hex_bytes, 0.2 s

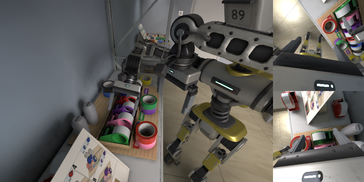R -61 377 372, -24 79 -57, -97 -17 17, 95. L 118 262 315, 0 100 0, -50 0 87, 110. Base. Camera 605, 0 59 80, 100 -1 0

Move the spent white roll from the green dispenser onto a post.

6E87B397D80080080022E800800800800800800000800800800
